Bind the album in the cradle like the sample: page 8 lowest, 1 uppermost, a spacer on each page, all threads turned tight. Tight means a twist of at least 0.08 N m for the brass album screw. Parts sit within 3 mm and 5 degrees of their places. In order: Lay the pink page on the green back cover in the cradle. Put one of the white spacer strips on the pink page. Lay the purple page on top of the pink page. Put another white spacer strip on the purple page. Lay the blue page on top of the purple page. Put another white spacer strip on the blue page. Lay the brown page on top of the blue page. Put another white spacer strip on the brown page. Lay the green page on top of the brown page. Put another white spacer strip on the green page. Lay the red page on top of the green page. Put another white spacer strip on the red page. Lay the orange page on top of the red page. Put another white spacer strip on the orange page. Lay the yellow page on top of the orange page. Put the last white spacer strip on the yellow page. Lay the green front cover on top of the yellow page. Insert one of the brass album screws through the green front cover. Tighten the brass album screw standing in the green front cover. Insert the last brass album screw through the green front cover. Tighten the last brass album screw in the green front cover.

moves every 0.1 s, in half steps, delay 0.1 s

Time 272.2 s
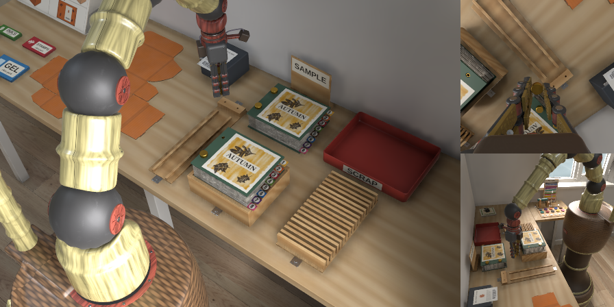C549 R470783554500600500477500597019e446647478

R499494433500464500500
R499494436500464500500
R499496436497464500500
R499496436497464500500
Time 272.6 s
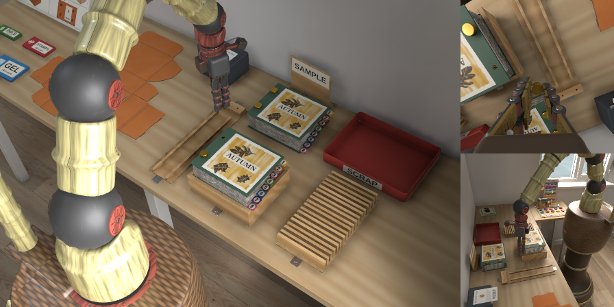C549 R470783540500600501451499587019e446640470

R499496436500464500500
R499496436500464500500
R499496436498466499500
R501500443498472499500
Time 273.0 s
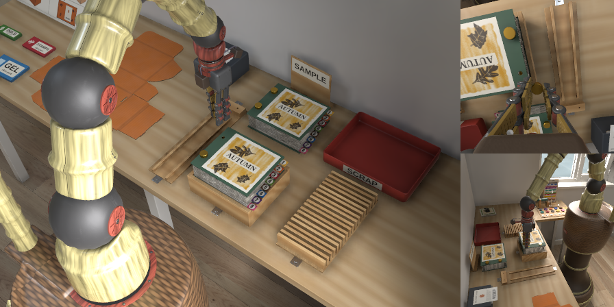C549 R470783527500600501430499571019e446635463

R500508450499480502500
R500518460499488502500
R499520470
R498512480
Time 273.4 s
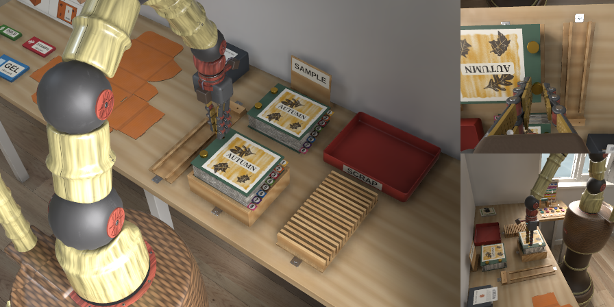C549 R470786517499600500421500561019e446633459

hold
hold
R501496498
hold
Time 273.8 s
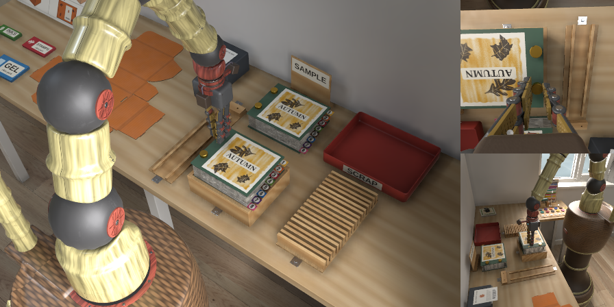C549 R469787516500600500421500561019e447633459

hold
hold
R501498498
hold
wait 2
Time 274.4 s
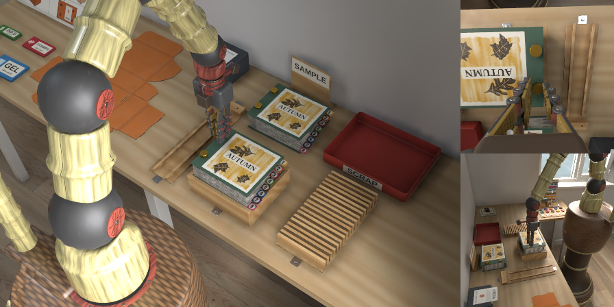C549 R470788516500600500421500561019e447633460

R508498507
R515500513
R512502510
R504502501
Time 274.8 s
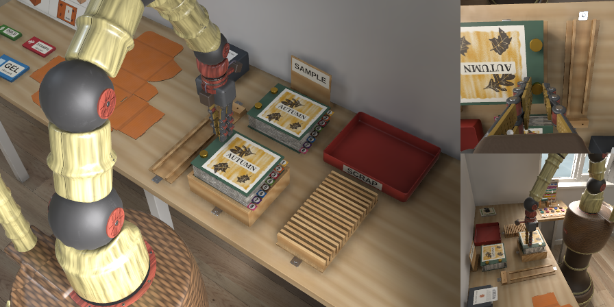C549 R472788518499600500421500561019e448634461

R500502497
R498504496
R500504497
R501504496
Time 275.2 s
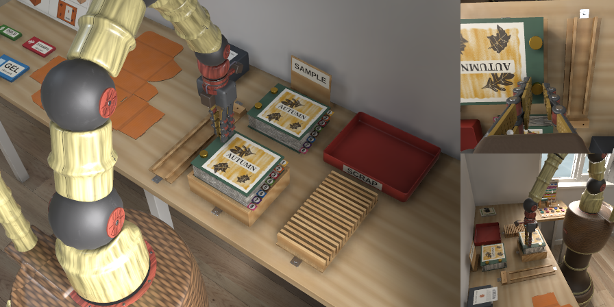C549 R472789518500600500421500561019e448635462

hold
R501500496
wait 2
R500500497500546500500
R500500497500592500500
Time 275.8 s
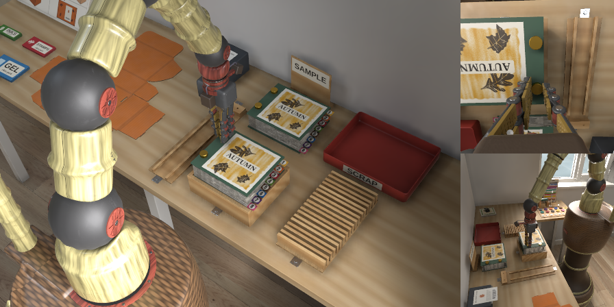C549 R472790519500600500421500561019e448636462

R501500496500608500500
R501500496500610500500
R501500496500612500500
R501500496500612500500
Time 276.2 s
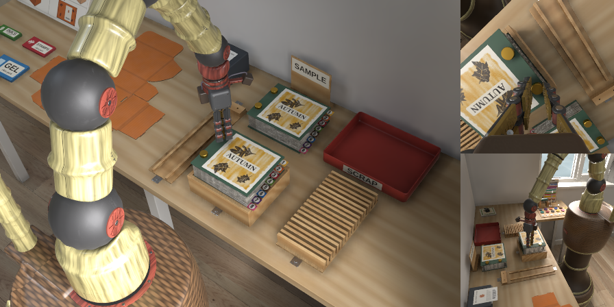C549 R472790519500600500483500598019e448636462

R501500496500612500500
R501500496500610500500
R501500496500610500500
R500500494500612500500
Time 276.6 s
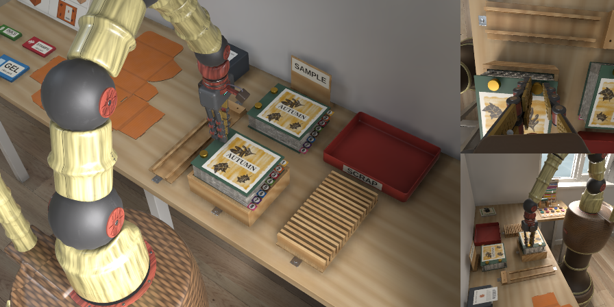C549 R472790519500600500561500579019e448636462

R500500494500612500500
R500500494500610500500
R500500494500610500500
R500500494500612500500
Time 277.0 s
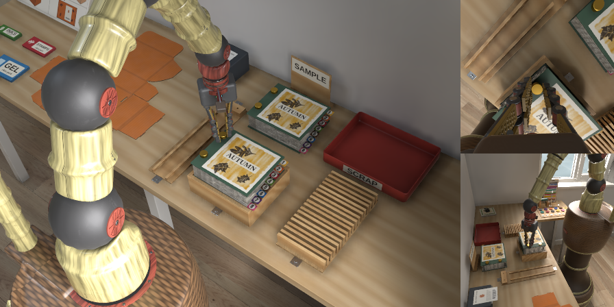C549 R472790519500600500600500509019e448636462

R500500494500612500500
R500500494500612500500
R498500496502610501500
R498500496502610501500
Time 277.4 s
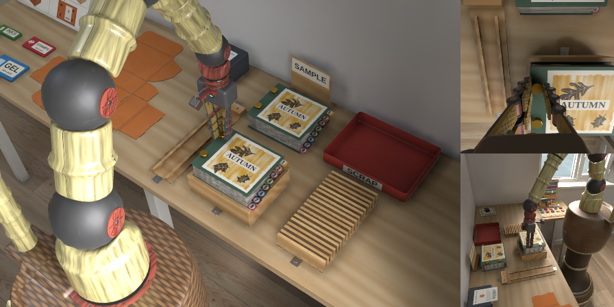C549 R472790519500600500574500433019e448636462

R498500496500612500500
R498500496499612502500
R498500496502610501500
R498500496500610500500
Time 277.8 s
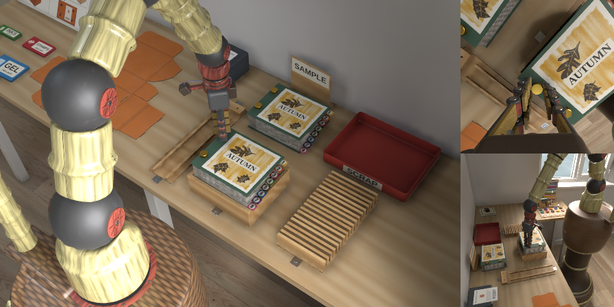C549 R472790519500600500501500400019e448636462

R500500497500612500500
R500498497502612501500
R500498497502612501500
R500498497500610500500
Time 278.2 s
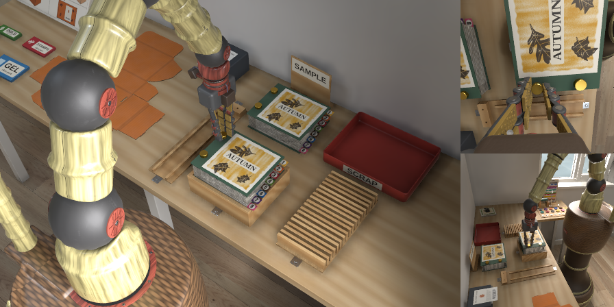C549 R472790518500600500427500432019e448636462

R500498497500610500500
R500498497500602500500
R500498497500564500500
hold
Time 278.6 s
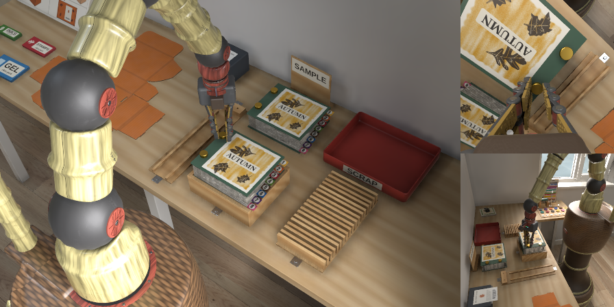C549 R472790518500600500400500506019e448636462

R500498497500504500500
hold
hold
R500498497500500500510
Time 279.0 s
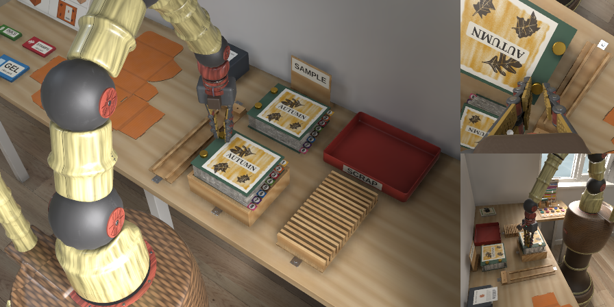C549 R472790519500600500401500516019e448636462

hold
hold
hold
hold
hold
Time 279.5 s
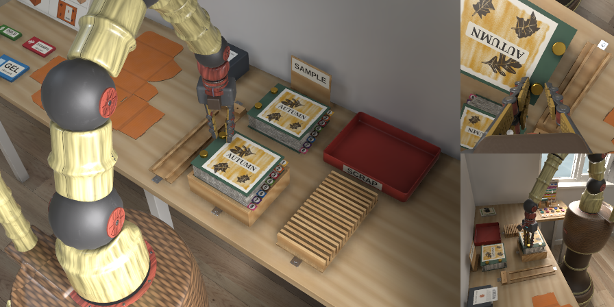C549 R472790518500600500401500516029e448636462

R503496497502492501500
R503496497502454501500
R500498497500412500500
R500498497500394500500
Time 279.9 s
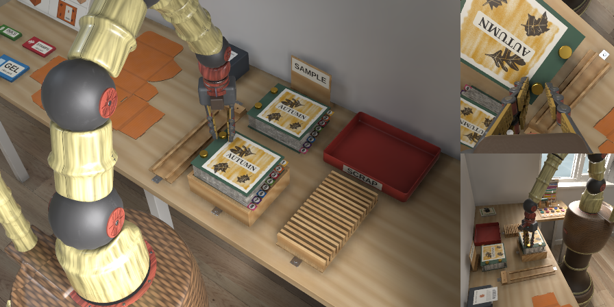C549 R472790518499600500400499492029e449636462

R500496497500390500500
R500496497500390500500
R500496497500390500500
R500496497500390500500
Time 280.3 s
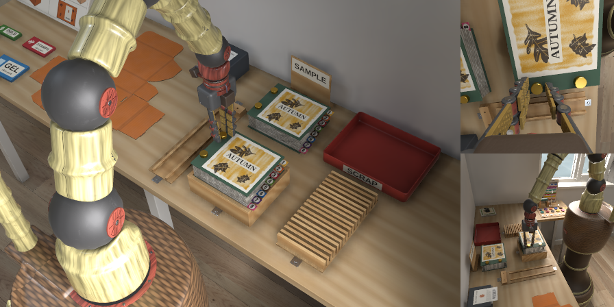C549 R472790518499600500438499422029e448636462

R501496498500390500500
R500496497500390500500
R501498496500390500500
R501498496500390500500
